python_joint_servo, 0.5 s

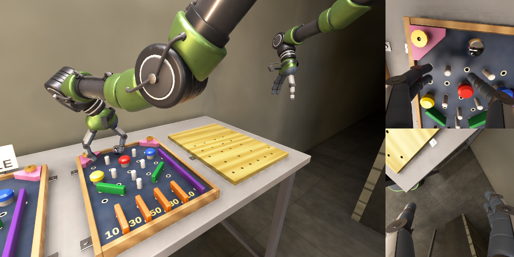R joints -14 74 2 10 -115 15, 685 -51 184, 0 0 -100, 100 0 0, 126, tips 0 -75 146, 12 74 147, -12 74 147. L joints 59 34 56 36 -106 68, 417 669 44, -1 2 -100, 54 -84 -3, 67, tips 0 43 146, 12 -41 147, -12 -41 147. Torso joints 723. Base. Camera -129 412 336, 93 -5 -36, -5 -100 0
right.servo_j([-0.244, 1.286, 0.035, 0.171, -1.999, 0.261])
right.gripper.move(0.126)
right.move_thumb(0.000, -0.075, 0.146)
right.move_index(0.012, 0.074, 0.147)
right.move_middle(-0.012, 0.074, 0.147)
left.servo_j([1.034, 0.588, 0.985, 0.621, -1.852, 1.189])
left.gripper.move(0.067)
left.move_thumb(0.000, 0.043, 0.146)
left.move_index(0.012, -0.041, 0.147)
left.move_middle(-0.012, -0.041, 0.147)
torso.move(0.723)
base.move(0.000, 0.000, 0.000)

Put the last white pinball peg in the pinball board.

right.servo_j([-0.244, 1.288, 0.032, 0.171, -1.998, 0.260])
left.servo_j([0.999, 0.315, 1.613, 0.703, -1.979, 1.351])
left.gripper.move(0.080)
left.move_thumb(0.000, 0.049, 0.145)
left.move_index(0.012, -0.048, 0.147)
left.move_middle(-0.012, -0.048, 0.146)
